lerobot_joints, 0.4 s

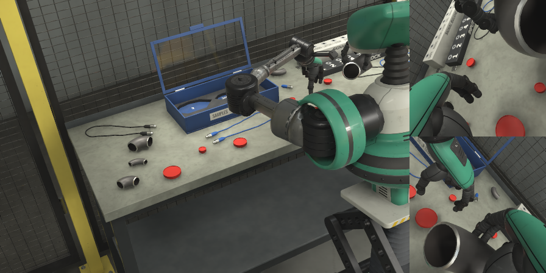R joints 67 71 -41 125 75 -79 29, 469 -224 193, 0 1 -100, 94 34 0, 53, tips 16 14 124, 25 81 126, 6 81 125, -10 42 56, -22 41 51. L joints 97 19 -87 87 78 -57 19, 536 -99 121, 1 1 -100, -61 79 0, 70, tips 15 -4 124, 24 -90 125, 6 -90 125, -10 -40 66, -22 -39 60. Torso joints 236. Base. Camera -777 821 977, 79 -29 -55, -41 -91 -11
{"right_j1.pos": 67.3, "right_j2.pos": 70.9, "right_j3.pos": -41.0, "right_j4.pos": 124.8, "right_j5.pos": 75.5, "right_j6.pos": -78.9, "right_j7.pos": 28.8, "right_grip.pos": 55, "right_thumb_x.pos": 15.7, "right_thumb_y.pos": 13.7, "right_thumb_z.pos": 124.4, "right_index_x.pos": 24.6, "right_index_y.pos": 81.2, "right_index_z.pos": 125.5, "right_middle_x.pos": 6.3, "right_middle_y.pos": 81.3, "right_middle_z.pos": 125.2, "right_ring_x.pos": -10.2, "right_ring_y.pos": 42.1, "right_ring_z.pos": 56.0, "right_little_x.pos": -21.6, "right_little_y.pos": 41.0, "right_little_z.pos": 51.3, "left_j1.pos": 97.4, "left_j2.pos": 18.6, "left_j3.pos": -87.4, "left_j4.pos": 87.2, "left_j5.pos": 77.6, "left_j6.pos": -57.3, "left_j7.pos": 19.3, "left_grip.pos": 73, "left_thumb_x.pos": 15.2, "left_thumb_y.pos": -4.3, "left_thumb_z.pos": 124.3, "left_index_x.pos": 23.6, "left_index_y.pos": -89.5, "left_index_z.pos": 125.3, "left_middle_x.pos": 5.9, "left_middle_y.pos": -89.8, "left_middle_z.pos": 125.3, "left_ring_x.pos": -10.0, "left_ring_y.pos": -40.0, "left_ring_z.pos": 66.1, "left_little_x.pos": -21.7, "left_little_y.pos": -39.2, "left_little_z.pos": 59.6, "t1.pos": 235.6, "forward.pos": 0.0, "left.pos": 0.0, "turn_left.pos": 0.0}

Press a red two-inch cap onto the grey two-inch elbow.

{"right_j1.pos": 67.6, "right_j2.pos": 70.7, "right_j3.pos": -40.9, "right_j4.pos": 124.8, "right_j5.pos": 75.6, "right_j6.pos": -79.3, "right_j7.pos": 28.9, "right_grip.pos": 39, "right_thumb_x.pos": 18.9, "right_thumb_y.pos": 53.8, "right_thumb_z.pos": 112.4, "right_index_x.pos": 22.4, "right_index_y.pos": 62.5, "right_index_z.pos": 122.4, "right_middle_x.pos": 6.0, "right_middle_y.pos": 61.8, "right_middle_z.pos": 119.4, "right_ring_x.pos": -10.0, "right_ring_y.pos": 41.9, "right_ring_z.pos": 56.4, "right_little_x.pos": -21.1, "right_little_y.pos": 41.0, "right_little_z.pos": 51.3, "left_j1.pos": 96.1, "left_j2.pos": 19.0, "left_j3.pos": -88.2, "left_j4.pos": 87.8, "left_j5.pos": 76.0, "left_j6.pos": -56.1, "left_j7.pos": 19.8, "left_grip.pos": 74, "left_thumb_x.pos": 15.3, "left_thumb_y.pos": -4.1, "left_thumb_z.pos": 124.3, "left_index_x.pos": 23.6, "left_index_y.pos": -89.2, "left_index_z.pos": 125.3, "left_middle_x.pos": 5.9, "left_middle_y.pos": -89.9, "left_middle_z.pos": 125.3, "left_ring_x.pos": -10.0, "left_ring_y.pos": -40.0, "left_ring_z.pos": 65.9, "left_little_x.pos": -21.2, "left_little_y.pos": -39.2, "left_little_z.pos": 59.0, "t1.pos": 235.7, "forward.pos": 0.0, "left.pos": -0.1, "turn_left.pos": 0.0}
